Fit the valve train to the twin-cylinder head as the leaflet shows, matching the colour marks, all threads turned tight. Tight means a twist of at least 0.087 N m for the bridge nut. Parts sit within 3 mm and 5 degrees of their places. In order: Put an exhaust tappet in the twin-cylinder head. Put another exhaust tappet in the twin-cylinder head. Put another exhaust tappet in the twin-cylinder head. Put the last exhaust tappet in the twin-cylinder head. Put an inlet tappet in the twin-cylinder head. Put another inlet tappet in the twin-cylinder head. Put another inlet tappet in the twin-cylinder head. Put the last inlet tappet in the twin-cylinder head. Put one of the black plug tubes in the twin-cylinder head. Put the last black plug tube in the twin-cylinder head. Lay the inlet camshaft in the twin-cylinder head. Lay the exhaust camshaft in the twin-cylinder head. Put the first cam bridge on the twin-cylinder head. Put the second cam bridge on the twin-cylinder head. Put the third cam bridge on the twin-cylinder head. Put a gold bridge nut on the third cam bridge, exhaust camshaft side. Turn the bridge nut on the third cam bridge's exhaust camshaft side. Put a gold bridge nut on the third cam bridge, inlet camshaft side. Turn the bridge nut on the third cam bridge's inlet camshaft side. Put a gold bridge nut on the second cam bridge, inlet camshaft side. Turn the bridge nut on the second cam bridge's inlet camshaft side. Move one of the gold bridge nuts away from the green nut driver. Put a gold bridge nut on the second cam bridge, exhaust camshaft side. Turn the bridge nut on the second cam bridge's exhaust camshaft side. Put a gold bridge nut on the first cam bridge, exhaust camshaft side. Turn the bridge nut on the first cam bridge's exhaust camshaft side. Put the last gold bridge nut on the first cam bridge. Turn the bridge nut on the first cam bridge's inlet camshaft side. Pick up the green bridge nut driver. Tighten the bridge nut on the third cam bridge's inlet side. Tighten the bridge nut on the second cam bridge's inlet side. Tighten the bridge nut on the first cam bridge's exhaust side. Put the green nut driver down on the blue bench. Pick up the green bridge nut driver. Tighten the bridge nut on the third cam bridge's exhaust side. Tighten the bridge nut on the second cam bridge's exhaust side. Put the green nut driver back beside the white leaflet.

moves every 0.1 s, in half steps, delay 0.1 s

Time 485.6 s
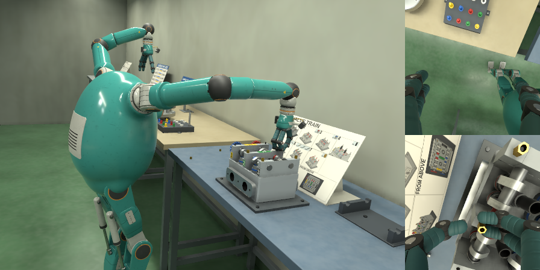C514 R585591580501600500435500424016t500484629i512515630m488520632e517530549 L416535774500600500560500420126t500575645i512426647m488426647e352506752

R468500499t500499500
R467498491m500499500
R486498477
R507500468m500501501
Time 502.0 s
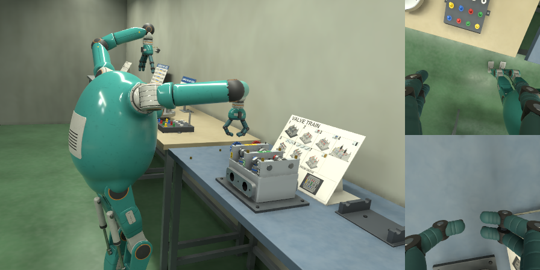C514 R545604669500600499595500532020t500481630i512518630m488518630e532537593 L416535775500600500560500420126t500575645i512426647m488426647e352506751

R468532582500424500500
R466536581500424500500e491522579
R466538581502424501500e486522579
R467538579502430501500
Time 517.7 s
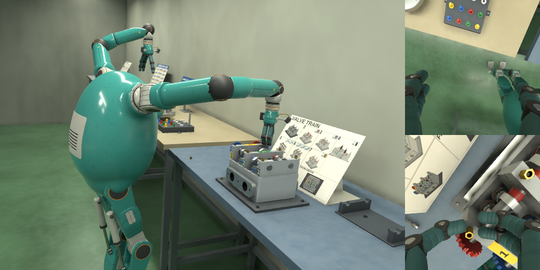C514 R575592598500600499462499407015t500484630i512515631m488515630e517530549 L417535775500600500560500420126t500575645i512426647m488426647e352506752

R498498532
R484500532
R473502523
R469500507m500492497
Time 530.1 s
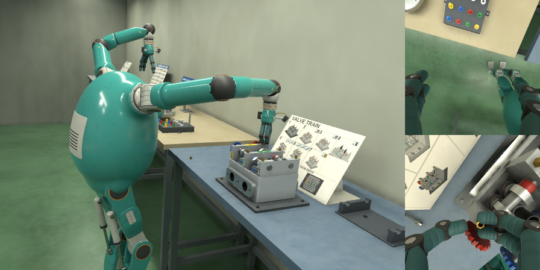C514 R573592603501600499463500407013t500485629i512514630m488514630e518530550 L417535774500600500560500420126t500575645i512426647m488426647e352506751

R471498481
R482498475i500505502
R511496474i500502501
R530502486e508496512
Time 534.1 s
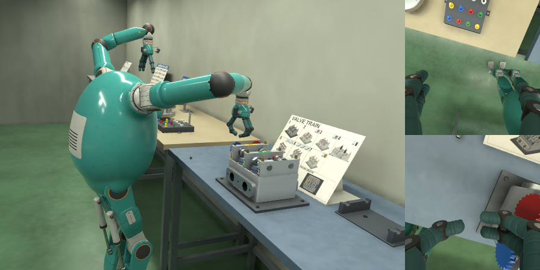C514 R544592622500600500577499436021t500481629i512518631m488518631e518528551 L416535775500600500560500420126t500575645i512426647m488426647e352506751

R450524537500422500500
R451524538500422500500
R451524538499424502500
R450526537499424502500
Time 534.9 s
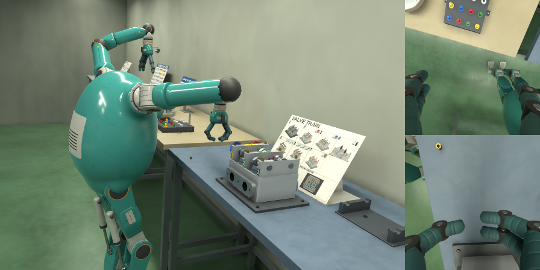C514 R521603639501600500588500548021t500481629i512518631m488518631e526533563 L416535775500600500560500420126t500575645i512426647m488426647e352506751

R450530536499424502500e521520548
R451530538499422502500e520522552
R452526536500424500500e515520552
R450530536500424500500e514522556
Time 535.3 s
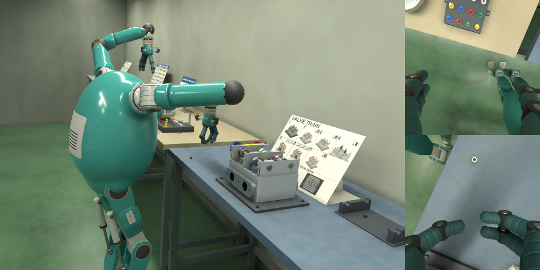C514 R511609647500600500546500589021t500481629i512518631m488518631e530537574 L416535775501600500560500420126t500575645i512426647m488426647e352506751

R452534536499424502500e515524558
R454532537499424502500
R455532535500430500500
R456534533502438501500
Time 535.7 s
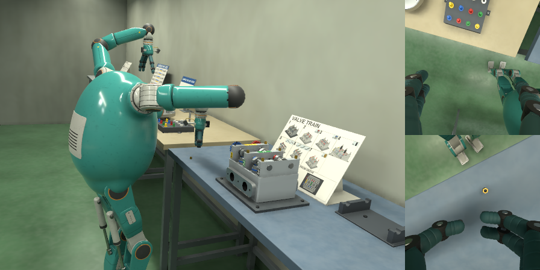C514 R500616655500600499490501599021t500481629i512518631m488518631e533542587 L416535775500600500560500420126t500575645i512426647m488426647e352506751

R461536527502452501500
R472534521500466500500
R484530513500482500500
R496524505
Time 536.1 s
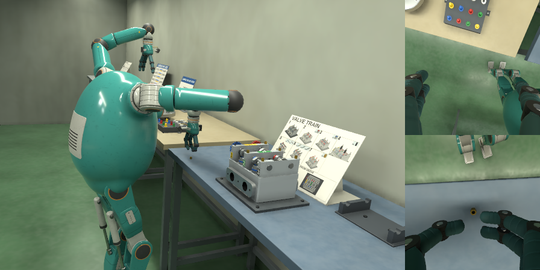C514 R492624660500600500458500591021t500481629i512518631m488518631e533548599 L416535775500600500560500420126t500575645i512426647m488426647e352506751

R500514500
R501504498500500500500
hold
hold
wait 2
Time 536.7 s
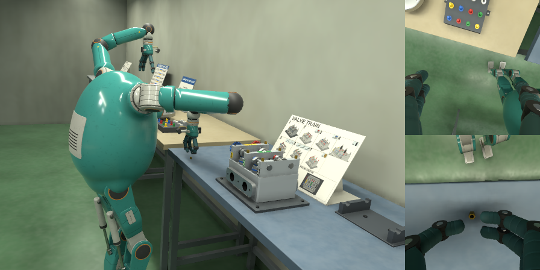C514 R492626660500600500457500590021t500481629i512518631m488518631e533551600 L416535775500600500560500420126t500575645i512426647m488426647e352506751

R502500501
hold
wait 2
R496516498
R493530497
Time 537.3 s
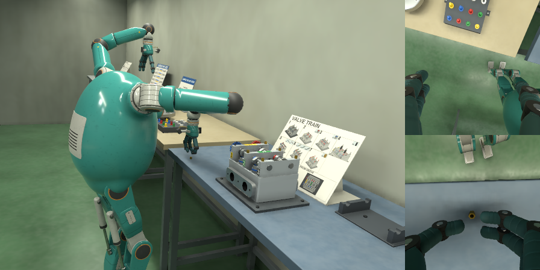C514 R492626661500600500457500590021t500481629i512518631m488518631e533551600 L416535775500600500560500420126t500575645i512426647m488426647e352506751

R494532498500502500500
R498526499
R500514500
hold
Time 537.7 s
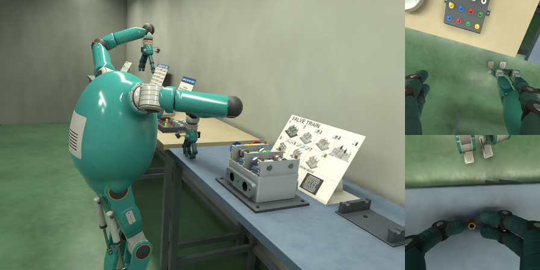C514 R491633660500600500458500591021t500481629i512518631m488518631e533555601 L416535775500600500560500420126t500575645i512426647m488426647e352506751

hold
R500502500
R500504500
R500506500
R500508500
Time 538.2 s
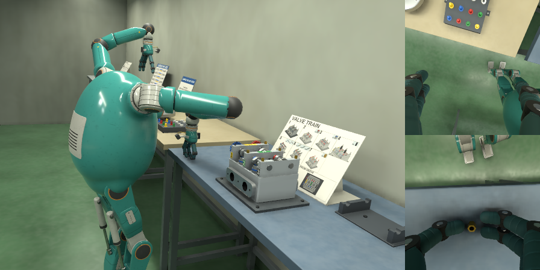C514 R491634660500600500458500591021t500481629i512518631m488518631e533555601 L416535775500600500560500420126t500575645i512426647m488426647e352506751

R500508500
R501508498
R500500500
hold
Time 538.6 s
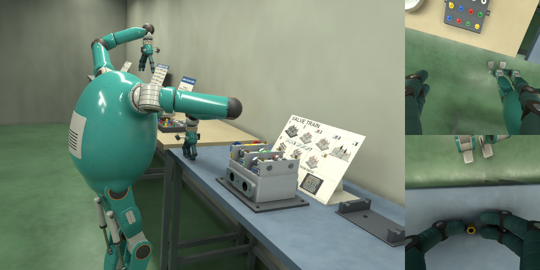C514 R491634660500600500458500591020t500481629i512518630m488518630e533556600 L416535775500600500560500420126t500575645i512426647m488426647e352506751

R500500500
hold
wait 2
R501500498
R500500496
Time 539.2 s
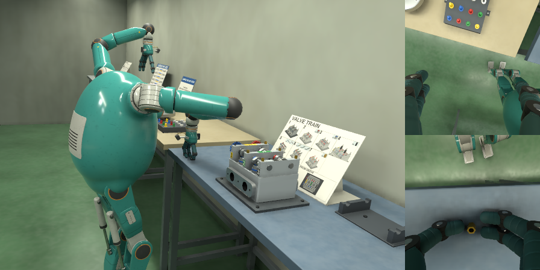C514 R491634660500600500458500591021t500481629i512518630m488518630e533556601 L416535775500600500560500420126t500575645i512426647m488426647e352506751

Rt500506500i500495500m500495500
R499502497
Rt500506500i500495500m500495500
Rt500504500i500495500m500495500
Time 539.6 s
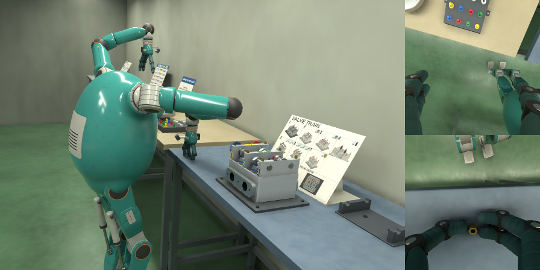C514 R491634660500600500458500591012t500485629i512514630m488514630e533556600 L416535775500600500560500420126t500575645i512426647m488426647e352506751

Ri500495500m500495500
Rt500502500m500495500
Rt500503500i500495500m500495500
Rt500498500i500495500m500501500
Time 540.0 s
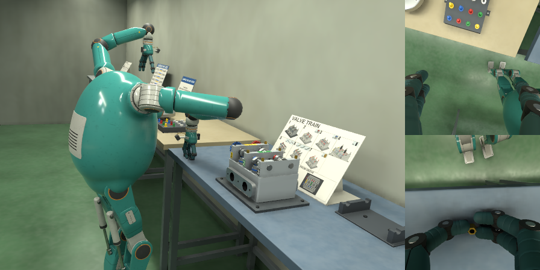C514 R491634659500600500458500591005t500488630i512509630m488510631e533556600 L416535775500600500560500420126t500575645i512426647m488426647e352506751

hold
Rt500501499i500501500m500498499
Rt500503498i500501499m500497499
Rt500504499
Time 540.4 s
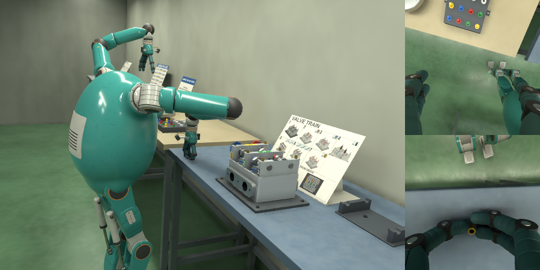C514 R491634659500600500458500591004t500487629i512506630m488510630e533556600 L416535775500600500560500420126t500575645i512426647m488426647e352506751

hold
hold
R500490500
R501478498500498500500
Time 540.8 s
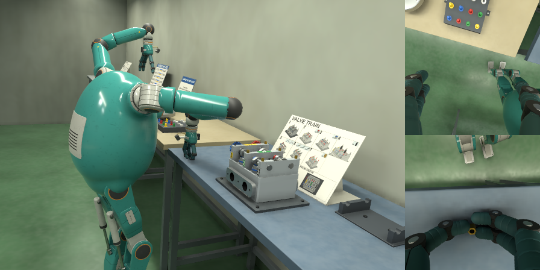C514 R491634659500600500458500591003t500488629i512507629m488510631e533556600 L416535775500600500560500420126t500575645i512426647m488426647e352506751

R506468492500490500500
R513464479500480500500
R523460462500470500500
R530456450500460500500
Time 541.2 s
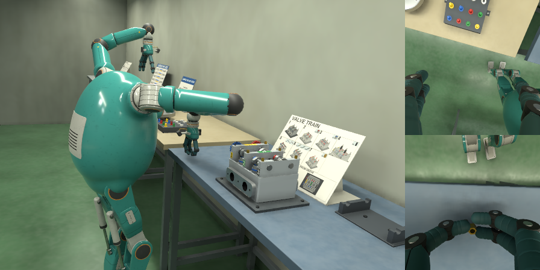C514 R493627656500600500449500586003t500488629i512507629m488510631e533551597 L416535775500600500560500420126t500575645i512426647m488426647e352506751

R539452438500452500500
R545448430500446500500
R547446424499444502500
R545450423497444501500
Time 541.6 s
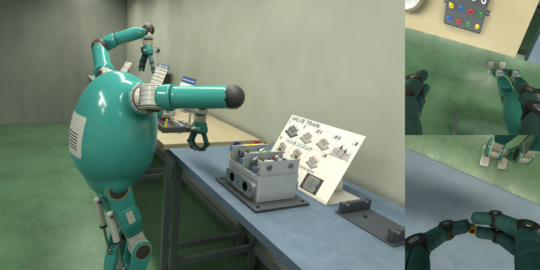C514 R502616642500600501421500561003t500488629i512507629m488510631e531541577 L416535775500600500560500420126t500575645i512426647m488426647e352506751

R545452423498444499500
R547450424498444499500
R547452424498444499500
R547452424500442500500
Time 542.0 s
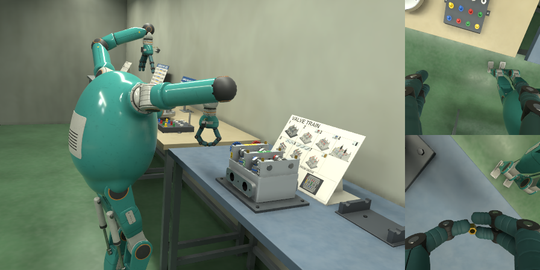C514 R513605625500600500403500523003t500488629i512507629m488510631e520532554 L416535775500600500560500420126t500575645i512426647m488426647e352506751

R548454422499442502500m500496498
R548454422497444501500
R548456421498444499500
R550456423500444500500
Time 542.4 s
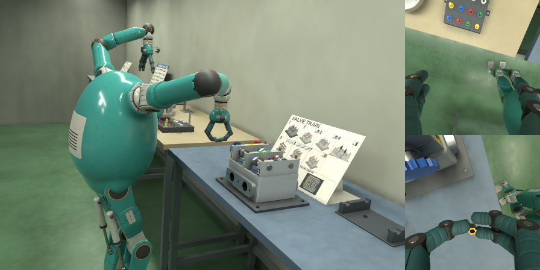C514 R523595608500600500402500481003t500489629i512507629m488510631e505526537 L416535775500600500560500420126t500575645i512426647m488426647e352506751

R550458421500448500500
R548462422498454499500
R544468427498462499500e464502476
R538478440500474500500
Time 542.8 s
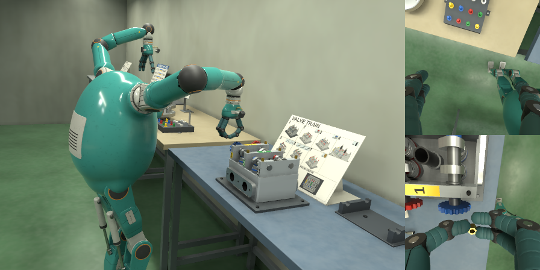C514 R534586591500600500415500447003t500489629i512507629m488510631e493523529 L416535775500600500560500420126t500575645i512426647m488426647e352506751

R525498461500486500500
R512518481
R504516495
R500506500499500497500
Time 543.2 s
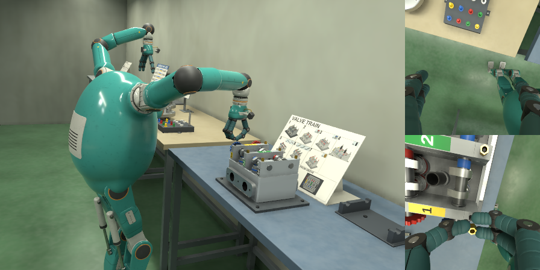C514 R539586583499600500420500439003t500489629i512507629m488510631e489524527 L416535775500600500560500420126t500575645i512426647m488426647e352506751

hold
hold
hold
R504504502
R506508500
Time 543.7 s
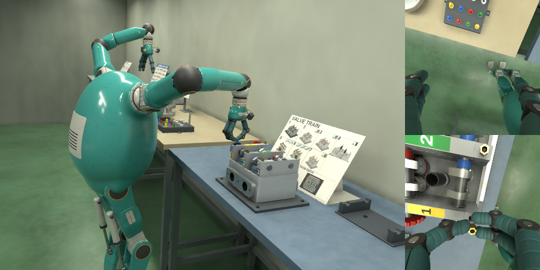C514 R539586583500600500420500439003t500489629i512507629m488510631e489523527 L416535775500600500560500420126t500575645i512426647m488426647e352506751

R504510500
R503510499
R500510500
R500508500
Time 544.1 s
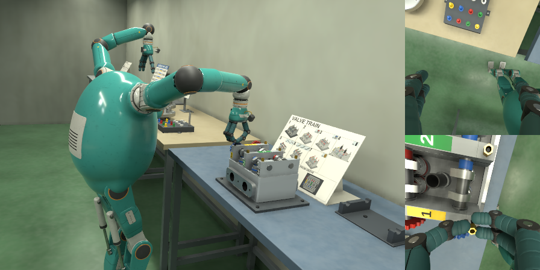C514 R540588583501600500420500439003t500489629i512507629m488510631e490524527 L416535775500600500560500420126t500575645i512426647m488426647e352506751

R500506500
R500506500
R498506499
R500506500
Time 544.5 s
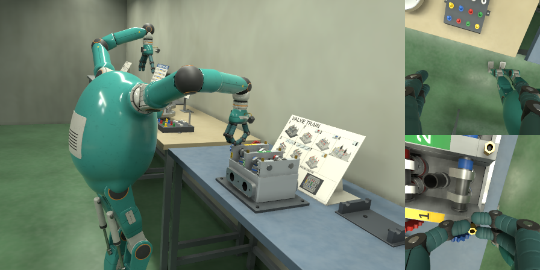C514 R540590584500600500420500439003t500489629i512507629m488510631e490524527 L416535775500600500560500420126t500575645i512426647m488426647e352506751

R500506500
R500506500
R500500500
hold
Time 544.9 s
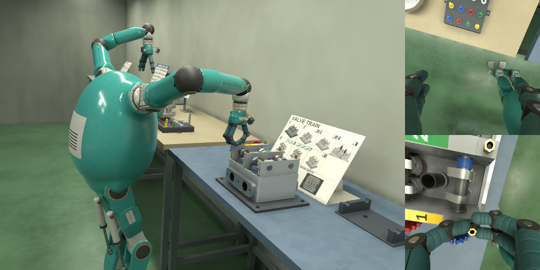C514 R540591583500600500420500439002t500489629i512507629m488509630e490524527 L416535775500600500560500420126t500575645i512426647m488426647e352506751

hold
hold
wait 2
R498498499500544500500i500499500m500496498
R496498498500590500500
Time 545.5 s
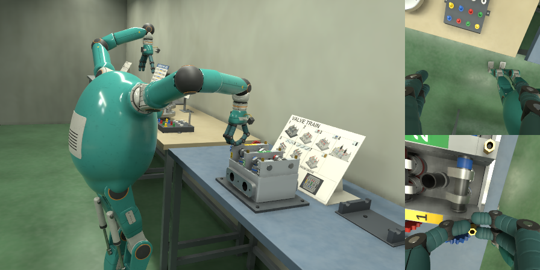C514 R540591583500600500420500439002t500489629i512507629m488510630e490524527 L416535775500600500560500420126t500575645i512426647m488426647e352506751

R496498500500606500500
R495498502500606500500m500495498
R497500503502604501500
R497500503502606501500
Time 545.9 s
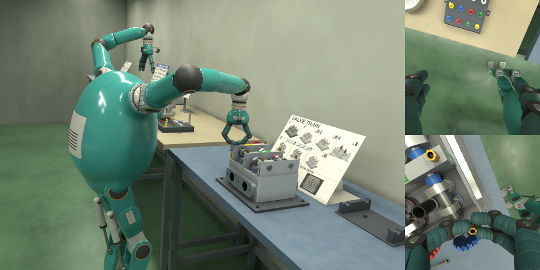C514 R539591583501600500400501508002t500489629i512506629m488510631e489523527 L416535775500600500560500420126t500575645i512426647m488426647e352506751

R496500505500606500500m500495497e503504499
R498500506500606500500
R500500506500606500500
R500500506500606500500
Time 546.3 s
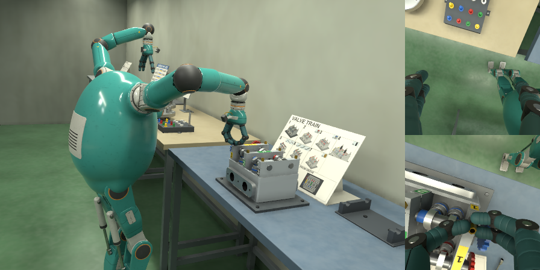C514 R538591584501600500437500577002t500489629i512506629m488510631e489523527 L416535775500600500560500420126t500575645i512426647m488426647e352506751

R501498507502606501500
R502498505502606501500
R504498506500606500500
R506498507500606500500
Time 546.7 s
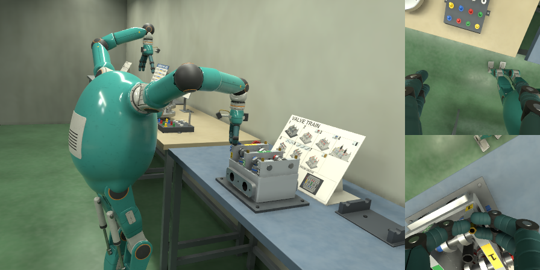C514 R538591585500600500512500599002t500489629i512506629m488509631e490522528 L416535775500600500560500420126t500575645i512426647m488426647e352506751

R507498505500606500500
R507498503500606500500e506508500
R507498503501606498500
R508498501501606498500
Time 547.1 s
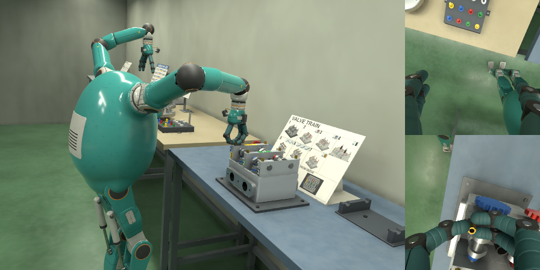C514 R538591586500600500580500560002t500488630i512506629m488509631e491522528 L416535775500600500560500420126t500575645i512426647m488426647e352506751

R509498499500606500500
R509498499500606500500
R508498497501606498500
R508498497501606498500
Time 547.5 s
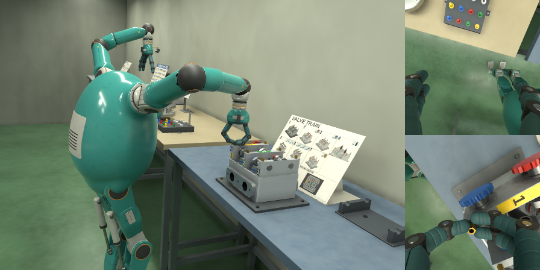C514 R540591586500600500599500484002t500488630i512506629m488509631e492522529 L416535775500600500560500420126t500575645i512426647m488426647e352506751

R506498496500606500500
R505498493500606500500
R505498493500606500500
R502498494500606500500e497502497
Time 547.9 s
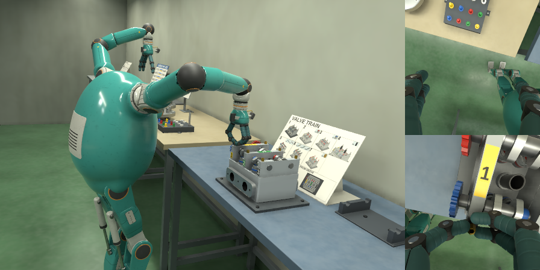C514 R540591586500600500557500418002t500488630i512506629m488509631e492521529 L416535775500600500560500420126t500575645i512426647m488426647e352506751

R502498494501606498500
R500498494500598500500m500497498
R500498496500560500500t500501500m500499499
R501498498500522500500t500499500i500501500m500501500
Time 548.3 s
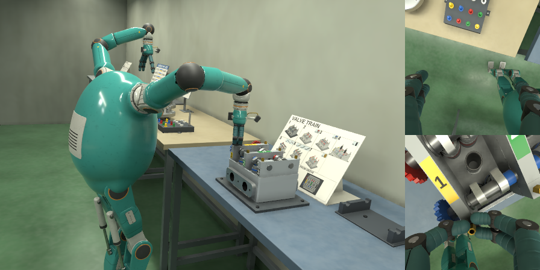C514 R541591584500600500482500402002t500488630i512506629m488509631e491521529 L416535775500600500560500420126t500575645i512426647m488426647e352506751

Rt500497500i500503500m500502500
Rt500496500i500504500m500503500
Rt500495499i500505500m500504499
Rt500498500i500506501m500504500
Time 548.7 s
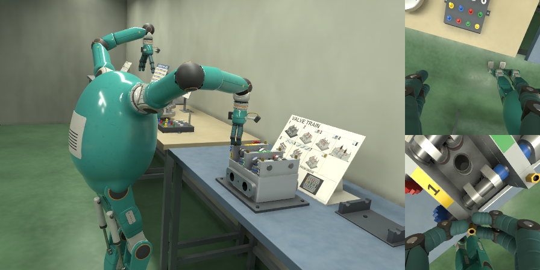C514 R541591584500600500473500404007t500486630i512508629m488511631e491521529 L416535775500600500560500420126t500575645i512426647m488426647e352506751

Ri500505501m500503500
Ri500504501
hold
hold
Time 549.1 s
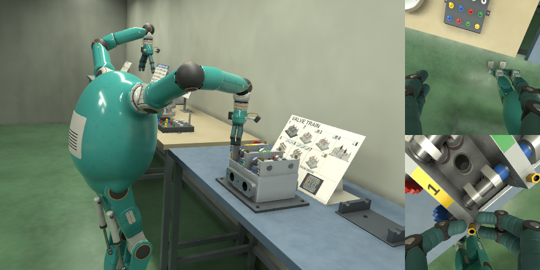C514 R541591584500600500473500404014t500484630i512514630m488515631e491521529 L416535775500600500560500420126t500575645i512426647m488426647e352506751

hold
R490502492
R485504485
R500502489
R517502501
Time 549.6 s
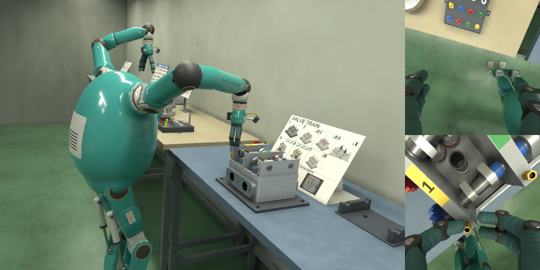C514 R540591583501600500473500404017t500481631i512515630m488515631e488520528 L416535775500600500560500420126t500575645i512426647m488426647e352506751

R522502516t500503498
R514500530t500502499
R498500532
R482498527m500497499
